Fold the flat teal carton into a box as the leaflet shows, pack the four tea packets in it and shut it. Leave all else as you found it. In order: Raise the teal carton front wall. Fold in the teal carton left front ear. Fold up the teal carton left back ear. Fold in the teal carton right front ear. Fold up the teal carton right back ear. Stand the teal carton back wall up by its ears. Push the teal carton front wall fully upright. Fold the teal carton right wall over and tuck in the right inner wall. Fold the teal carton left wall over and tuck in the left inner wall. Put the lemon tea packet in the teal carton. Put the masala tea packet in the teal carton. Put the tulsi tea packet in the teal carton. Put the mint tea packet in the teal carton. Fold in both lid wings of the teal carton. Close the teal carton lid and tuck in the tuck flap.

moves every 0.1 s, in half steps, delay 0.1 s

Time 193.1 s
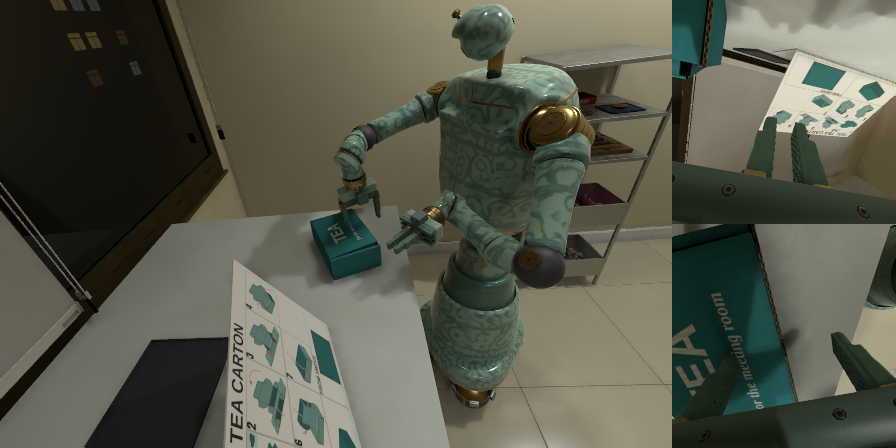C533 R504637459509600503595490531092e513593527 L519629412417516446555503416016e589620374

hold
hold
hold
R497458518500500500500 L502500499500498500540
R490418538499500502500 L500500500500498500540
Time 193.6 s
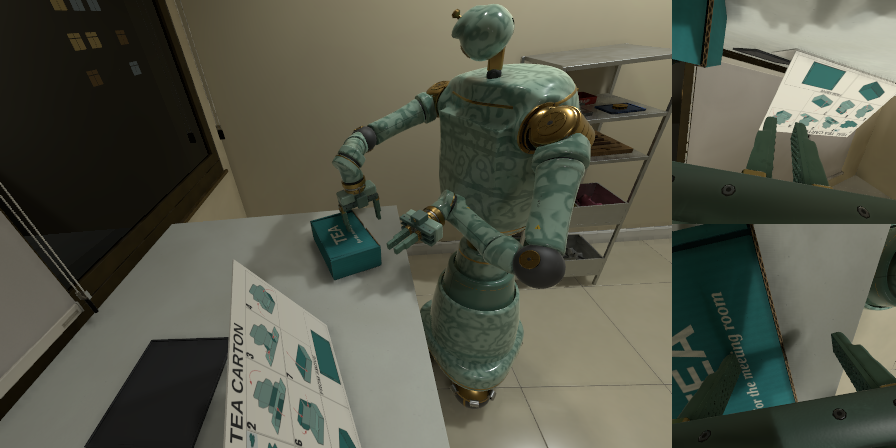C533 R504638459512599504594488531092e514594526 L519629412417516446555503416016e589620374

R483414570498500507500 L501498502500500500540
R478436596498500509500e484462596 L501498502500500500531
R474448612498500509500e492474609
R473452614496500509500
R473452614496500509500 L502500501
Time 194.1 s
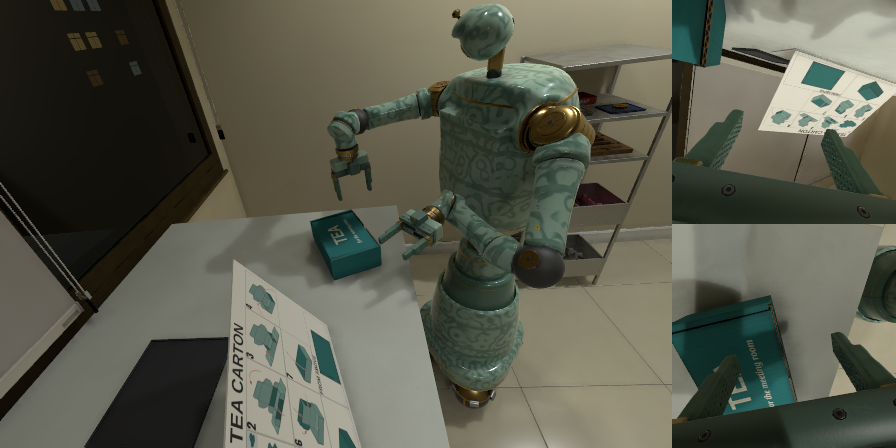C533 R499620480505600501595495531092e509583545 L519629412418516446555502417080e589621374

R475456607498500509500
R485470569
R495488526
hold
hold
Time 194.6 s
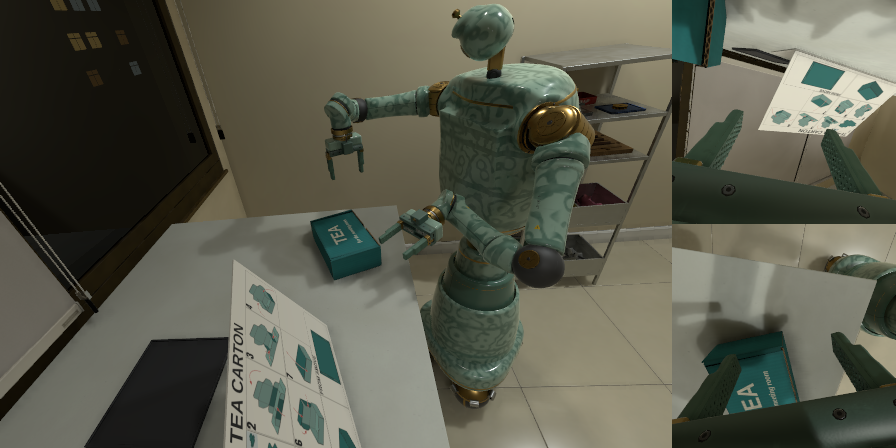C533 R495613498500600500595500531092e512578565 L519629412418516445556502417080e590621374

L497484470
L494470437
L493464419e525426436
L493464419e528422440
L494464423e535426448
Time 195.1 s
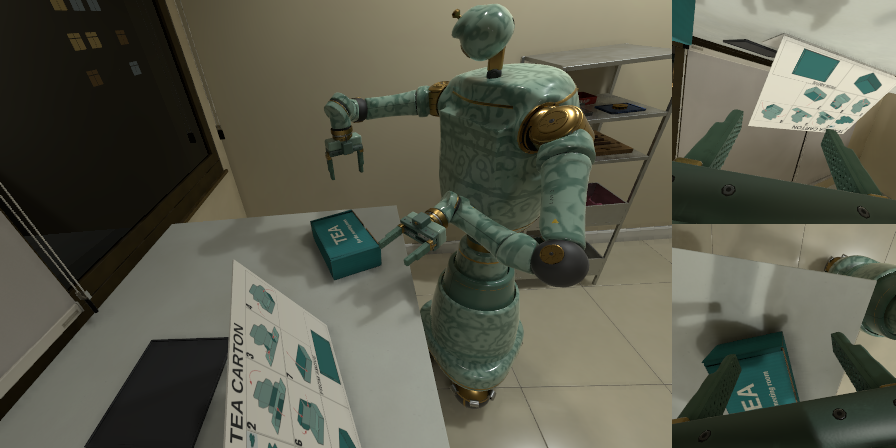C533 R495613498500600500595500531092e512577565 L517623400418516446555502417080e593612366

L496466428e540436457
L497478455
L499490482
L499498498
hold
